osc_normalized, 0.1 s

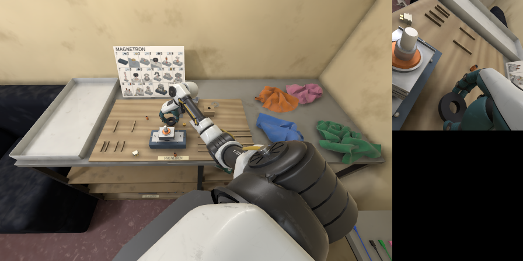R 547 -297 51, -1 0 -100, 71 71 -1, 47, tips 15 15 124, 24 77 126, 7 78 125, -10 40 61, -21 39 55. Base. Head -41 53. Camera 49 -53 677, 45 -39 -80, -65 -76 0

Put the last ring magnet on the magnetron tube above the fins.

[-0.016, 0.010, 0.131, 0.000, 0.000, 0.000, 0.32, 0.000, 0.000, 0.000, 0.000, 0.000, 0.000, 0.000, 0.000, 0.000, 0.000, 0.000, 0.000, 0.000, 0.000, 0.000, 0.000, 0.000, 0.000, 0.000, 0.000]
